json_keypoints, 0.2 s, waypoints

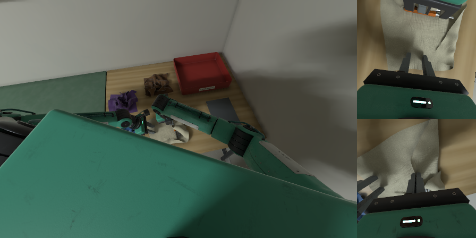R 446 174 44, 9 -15 -98, 48 -86 18, 2. L 385 270 18, 26 -46 -85, -87 -49 1, 30. Base. Head 18 62. Camera 115 23 779, 44 14 -88, 31 -95 0
{"right": {"points": [434.8, 192.0, 162.3, 440.8, 183.2, 42.3, 451.3, 164.7, 46.1]}, "left": {"points": [353.7, 325.8, 119.2, 363.0, 257.8, 17.7, 406.5, 282.5, 17.4]}, "base": [0.0, 0.0, 0.000], "head": [0.315, 1.082]}

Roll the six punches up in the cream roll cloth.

{"right": {"points": [434.8, 192.1, 162.4, 441.0, 182.9, 42.4, 451.1, 165.1, 46.1]}, "left": {"points": [353.9, 325.3, 117.2, 363.3, 257.4, 15.6, 406.7, 282.1, 15.4]}, "head": [0.313, 1.083]}
